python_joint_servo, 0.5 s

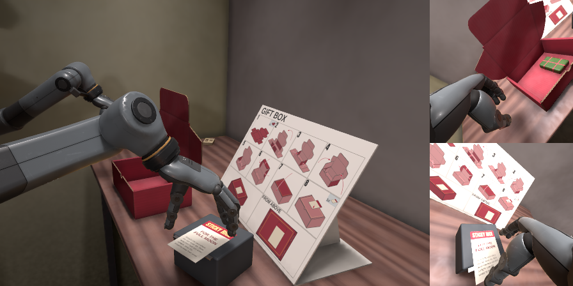R joints 27 66 -28 100 38 -72 59, 636 -411 126, 1 0 -100, 89 -45 1, 91, tips 17 -8 123, 28 97 126, 6 102 125, -17 101 121. L joints 31 28 -18 106 30 -86 19, 629 171 144, 0 0 -100, -96 27 0, 32, tips 17 -23 123, 26 -70 125, 6 -71 124, -15 -71 121. Torso joints 610. Base. Camera 402 -856 429, 49 82 -29, 86 -51 2
right.servo_j([0.479, 1.144, -0.488, 1.746, 0.671, -1.262, 1.037])
right.gripper.move(0.091)
right.move_thumb(0.017, -0.008, 0.123)
right.move_index(0.028, 0.097, 0.126)
right.move_middle(0.006, 0.102, 0.125)
right.move_ring(-0.017, 0.101, 0.121)
left.servo_j([0.537, 0.490, -0.314, 1.850, 0.518, -1.510, 0.324])
left.gripper.move(0.032)
left.move_thumb(0.017, -0.023, 0.123)
left.move_index(0.026, -0.070, 0.125)
left.move_middle(0.006, -0.071, 0.124)
left.move_ring(-0.015, -0.071, 0.121)
torso.move(0.610)
base.move(0.000, 0.000, 0.000)

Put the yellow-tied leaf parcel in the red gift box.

right.servo_j([0.570, 1.140, -0.499, 1.375, 0.722, -1.134, 0.923])
right.move_thumb(0.017, -0.008, 0.124)
right.move_index(0.028, 0.101, 0.125)
right.move_ring(-0.018, 0.102, 0.121)
left.servo_j([0.538, 0.490, -0.314, 1.848, 0.518, -1.510, 0.324])
left.move_index(0.026, -0.071, 0.125)
